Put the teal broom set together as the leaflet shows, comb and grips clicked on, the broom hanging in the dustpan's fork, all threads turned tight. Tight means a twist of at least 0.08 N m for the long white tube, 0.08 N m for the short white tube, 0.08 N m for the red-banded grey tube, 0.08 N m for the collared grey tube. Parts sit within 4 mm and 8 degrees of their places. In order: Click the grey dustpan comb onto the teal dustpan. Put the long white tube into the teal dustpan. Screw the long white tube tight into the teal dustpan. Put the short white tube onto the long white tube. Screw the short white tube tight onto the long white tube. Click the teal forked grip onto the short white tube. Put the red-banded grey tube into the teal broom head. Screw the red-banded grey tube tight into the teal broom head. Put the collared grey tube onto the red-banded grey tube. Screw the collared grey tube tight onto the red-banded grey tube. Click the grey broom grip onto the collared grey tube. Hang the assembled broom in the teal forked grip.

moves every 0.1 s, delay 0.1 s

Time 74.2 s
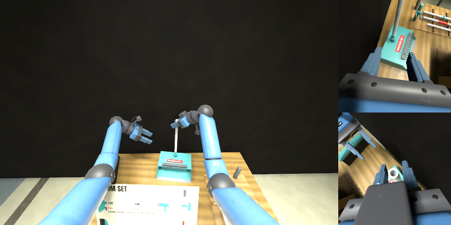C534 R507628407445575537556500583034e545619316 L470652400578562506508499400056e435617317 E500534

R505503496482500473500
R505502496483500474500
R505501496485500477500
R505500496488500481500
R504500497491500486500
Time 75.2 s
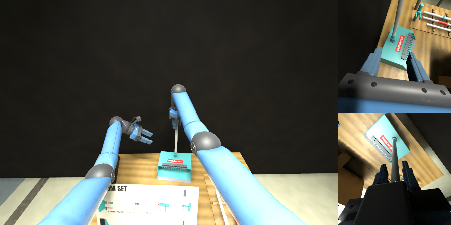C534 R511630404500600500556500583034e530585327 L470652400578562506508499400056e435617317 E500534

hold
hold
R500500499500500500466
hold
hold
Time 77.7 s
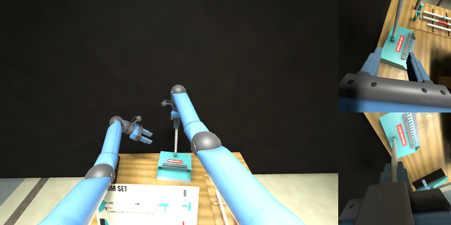C534 R511630404500600500452500413015e531585328 L470652400578562506508499400056e435617317 E500534

R501504499500552499500
R501504499499541499512
R501504499499519499500
hold
hold
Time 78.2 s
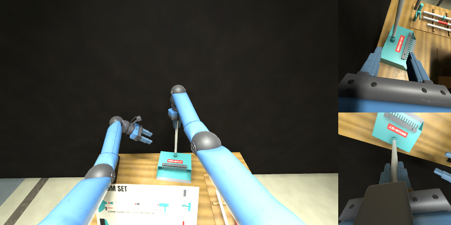C534 R511631404500600500412500453027e530585328 L470652400578562506508499400056e435617317 E500534

R500500500500500500500
hold
R500499499500487500500
R500499500500463500500
R500499500500447500500
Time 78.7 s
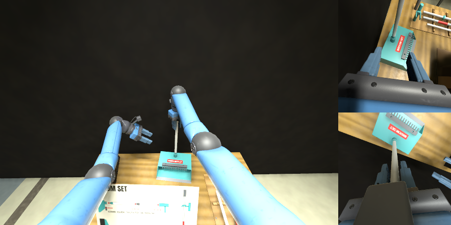C534 R511631404500600500427500431027e530585328 L470652400578562506508499400056e435617317 E500534

R500499500500443500500
R500500500500442500500
R500499500500442500500
R500499499500442500500
R500499499500442500500
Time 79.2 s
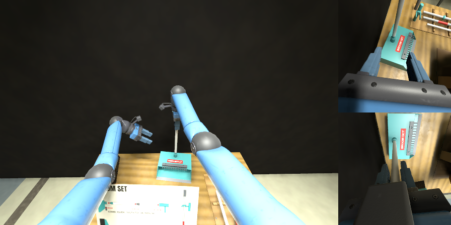C534 R511631404501600500518500402027e530585327 L470652400578562506508499400056e435617317 E500534

R500499500499442500500
R500499500499442500500
R500499500500442500500
R501500499500442500500
R500499499500442500500
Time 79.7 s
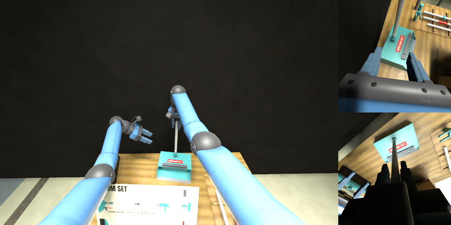C534 R511631404500600500599500485027e530585327 L470652400578562506508499400056e435617317 E500534

R500499500500442500500
R500499500499442500500
R500499500499442500500
R500499499500442500500
R500499499500443500500
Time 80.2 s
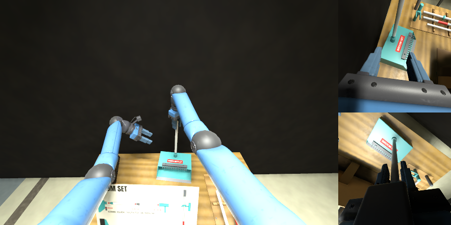C534 R511631404500600500557500582027e530585328 L470652400578562506508499400056e435617317 E500534

R500500500500443500500
R500499500500442500500
R500499499500442500500
R500499500500442500500
R500499500500442500500
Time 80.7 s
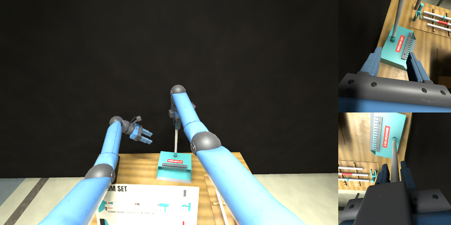C534 R511630404500600500452500588027e530585327 L470652400578562506508499400056e435617317 E500534

R500499500500442500500
R500500500500442500500
R500499500500442500500
R500499499500456500473
R500499499500479500500
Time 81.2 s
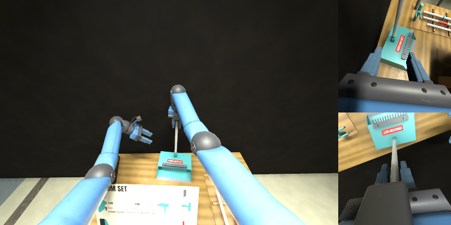C534 R511630404501600500400501504027e530585327 L470652400578562506508499400056e435617317 E500534

hold
hold
hold
hold
hold
hold
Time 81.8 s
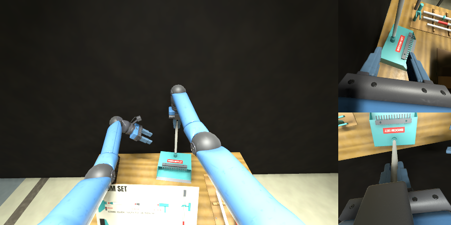C534 R511630404500600500400500499015e530585327 L470652400578562506508499400056e435617317 E500534

R500501500500525500500
R500502500500550500500
R500503500500557500500
R500504500500558500500
R500505500500558500500
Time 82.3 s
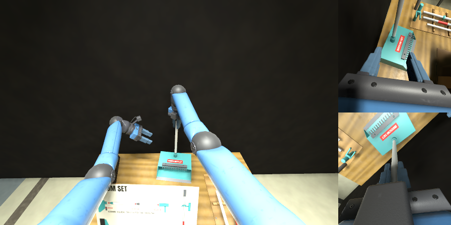C534 R511630404500600500431500572015e530585328 L470652400578562506508500400056e435617318 E500534

R500505500500558500500
R500505500500558500500
R500505500500558500500
R500505500500558500500
R500505500500558500500
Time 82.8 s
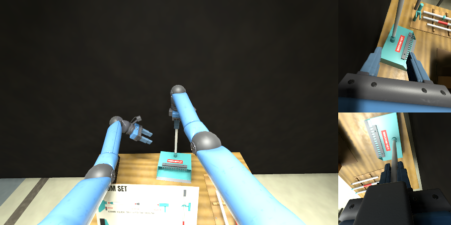C534 R511630404500600500524500597015e530585328 L470652400578562506508500400056e435617318 E500534

R500505500500558500500
R500505500500558500500
R500505500500558500500
R500505500500558500500
R500505500500558500500
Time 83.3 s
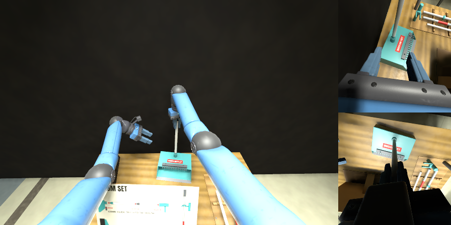C534 R511630404500600500599500510015e530585328 L470652400578562506508500400056e435617318 E500534

R500505500500558500500
R500505500500558500500
R500505500500558500500
R500505500500558500500
R500505500500558500500
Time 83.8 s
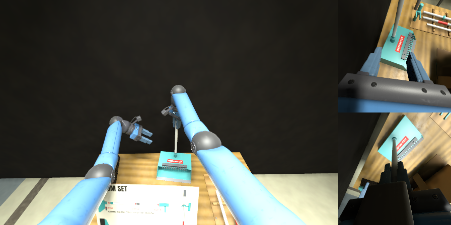C534 R511631404500600500553500415015e530585328 L470652400578562506508500400056e435617318 E500534

R500505500500558499500
R500505500500558499500
R500505499500558500500
R500505499500558499500
R500505500500559499500
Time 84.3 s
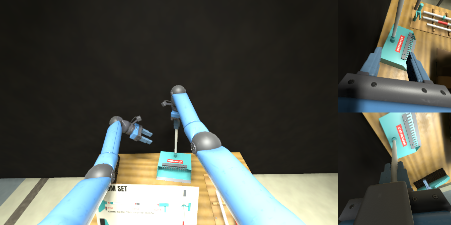C534 R511631404500600500457500410015e530585328 L470652400578562506508500400056e435617318 E500534

R500505500500554500512
R500504500500533500500
R500504500500511499500
hold
R500500500500496500500
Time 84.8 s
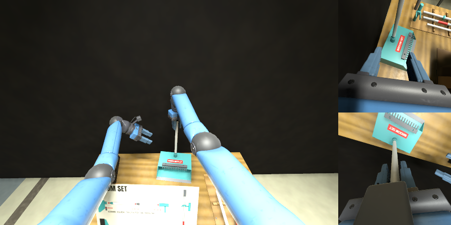C534 R511632404501600500412501452027e530586327 L470652400578562506508499400056e435617317 E500534

R500499499500475500500
R500499499500453500500
R500499500500444500500
R500499501500443500500
R500499500499442500500
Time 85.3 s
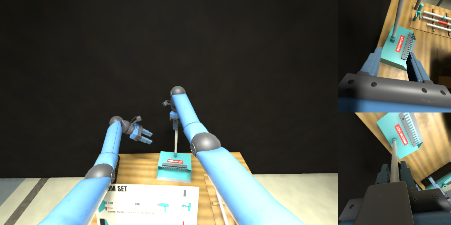C534 R511632404501600500474500403027e530586327 L470652400578562506508499400056e435617317 E500534

R500499499499442500500
R500499499500442501500
R500500500500442501500
R501499500500442500500
R500499500500442500500
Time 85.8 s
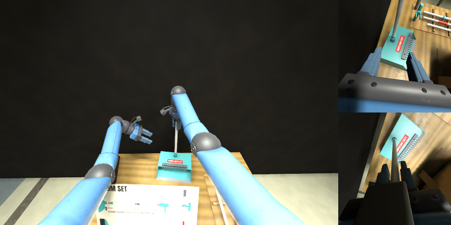C534 R511632404500600500576500435027e530586327 L470652400578562506508499400056e435617317 E500534

R500499499500442500500
R500499499500442500500
R500499500500443499500
R500499500500442499500
R500499500499442500500
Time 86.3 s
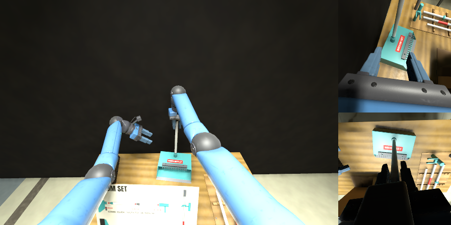C534 R511631404501600500592499539027e530586327 L470652400578562506508499400056e435617317 E500534

R500499500499442500500
R500499500500442500500
R500500499500442500500
R500500499500442500500
R500499499500442500500
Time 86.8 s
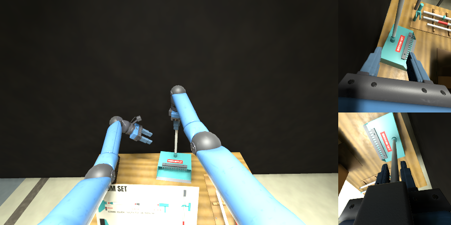C534 R511631404500600500516500599027e530585327 L470652400578562506508499400056e435617317 E500534

R500499500500442500500
R500499500500442500500
R500499500500443500500
R500499500500443500500
R500499500500442500500
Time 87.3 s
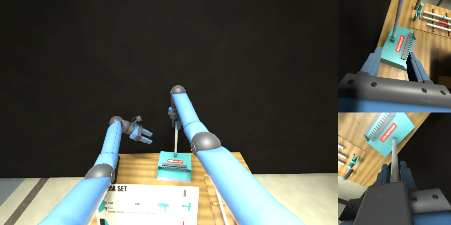C534 R511631404500600500413500549027e530585327 L470652400578562506508499400056e435617317 E500534

R500499500500446500473
R500499499500467500500
R500499499500489500500
R500500500500498500500
hold
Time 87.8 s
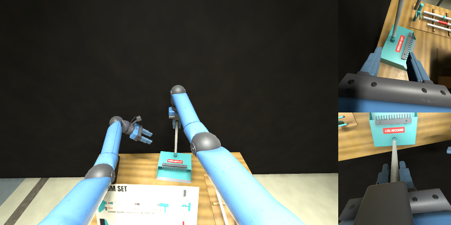C534 R511631404500600500400500499016e530585327 L470652400578562506508499400056e435617317 E500534

hold
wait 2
R500501500500525500500
R500502500500550500500
R500503500500557500500
R500504500500558500500
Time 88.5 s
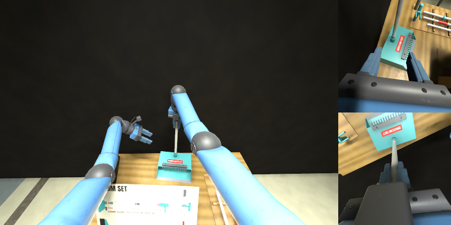C534 R511631404500600500411500546015e530585328 L470652400578562506508500400056e435617318 E500534

R500505500500558500500
R500505500500558500500
R500505500500558500500
R500505500500558500500
R501505500500558500500
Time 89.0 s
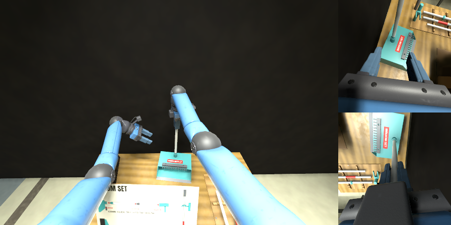C534 R511631404500600500502500600015e530585328 L470652400578562506508500400056e435617318 E500534

R501505500500558500500
R500505500500558500500
R500505500500558500500
R500505500500558500500
R500505500500558500500
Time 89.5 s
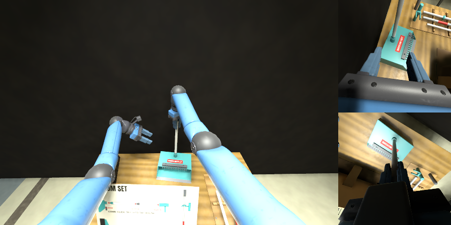C534 R511631404500600500590500543015e530585328 L470652400578562506508500400056e435617318 E500534

R500505499500558500500
R500505499500559500500
R500505500500558500500
R500505500500558500500
R500505500500558500500
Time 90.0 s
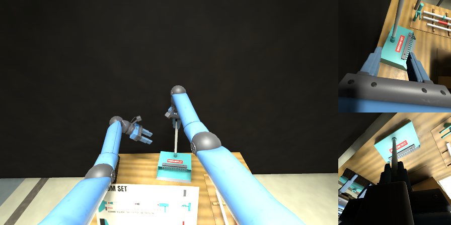C534 R511631404500600500578500438015e530585328 L470652400578562506508500400056e435617318 E500534

R500505500500558500500
R500505500500558499500
R500505500500558499500
R500505499500558500500
R500505499500558500500
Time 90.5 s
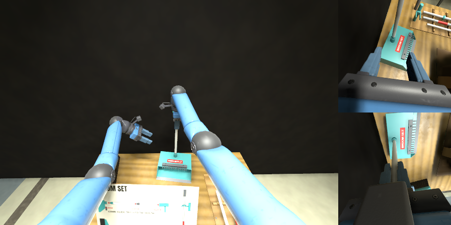C534 R511631404500600500478500402015e530585328 L470652400578562506508500400056e435617318 E500534

R500505500500558500500
R500505500500554500512
R500504500500534500500
hold
hold
